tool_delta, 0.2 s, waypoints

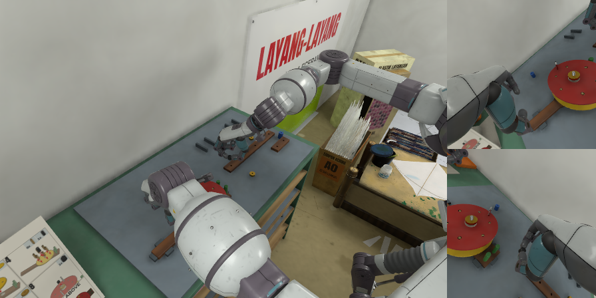R 72 699 816, 1 100 0, -94 1 35, 2, tips 24 41 133, 27 72 135, 8 56 79. L -134 676 531, 1 100 -1, 64 -2 -76, 27, tips 24 -25 133, 25 -91 135, 8 -54 93. Base. Camera 1677, 4 63 78, 100 -7 0

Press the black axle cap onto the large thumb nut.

R554511499500500498498t501505498i501496498m500500500 L500500500500500500501t501500500i500500500m500500500 B500500500
